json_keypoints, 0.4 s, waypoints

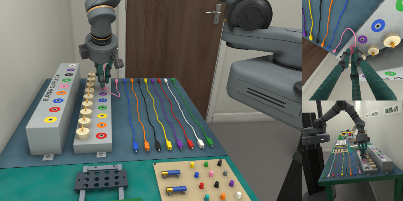R 577 325 63, 40 -19 -90, -71 55 -43, 15. Base. Camera -219 686 415, 72 -54 -44, -57 -82 6
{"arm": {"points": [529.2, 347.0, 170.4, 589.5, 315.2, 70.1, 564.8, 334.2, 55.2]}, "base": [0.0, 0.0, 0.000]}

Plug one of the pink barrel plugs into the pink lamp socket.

{"arm": {"points": [530.0, 347.8, 155.8, 584.8, 320.3, 52.1, 570.3, 331.4, 43.5]}}
